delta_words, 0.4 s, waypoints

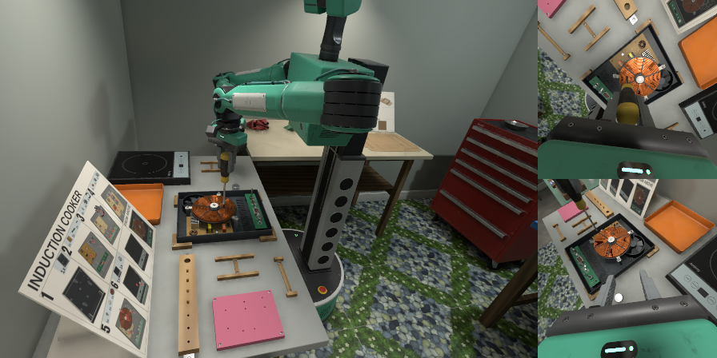R -121 463 1021, -18 71 -68, -97 0 26, 45. L -83 422 772, -1 100 0, -84 0 54, 29. Base. Camera 661, 6 50 86, 99 -12 0

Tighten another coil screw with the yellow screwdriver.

R away 1 L right 33 near 5 ccw 34 tipleft 1 close 28 B501500500
